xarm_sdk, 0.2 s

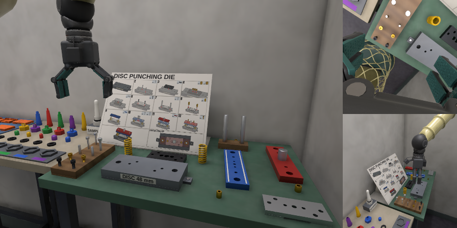R 586 -141 1016, 0 -1 -100, 9 -100 1, 112. Base. Camera 21 -429 1114, 97 8 -24, 8 -100 0
arm.set_servo_cartesian([585.6, -140.6, 1015.5, 179.6, 0.0, 5.1])
arm.set_gripper_position(849)
base.move(0.0, 0.0, 0.0)

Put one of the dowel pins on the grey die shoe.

arm.set_servo_cartesian([593.9, -136.3, 994.7, 179.1, 0.0, 18.7])
arm.set_gripper_position(850)
